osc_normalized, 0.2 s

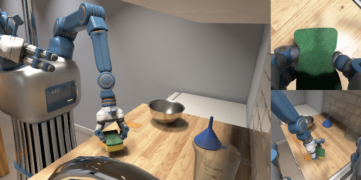R 441 -258 1281, 52 79 -32, 83 -56 -3, 115, tips 0 -72 116, 15 70 117, -15 70 117. L 563 -97 973, 35 -29 -89, -64 -77 0, 42, tips 0 32 115, 15 -33 116, -15 -33 117. Camera 939 -617 1366, -46 84 -30, 87 49 4

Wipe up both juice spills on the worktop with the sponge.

[0.000, 0.000, 0.000, 0.000, 0.000, 0.000, -1.00, 0.000, 0.000, 0.000, 0.000, 0.000, 0.000, 0.000, 0.000, 0.000, -0.102, -0.203, -0.049, 0.001, 0.001, -0.022, 0.52, 0.000, 0.000, 0.000, 0.000, 0.000, 0.000, 0.000, 0.000, 0.000]
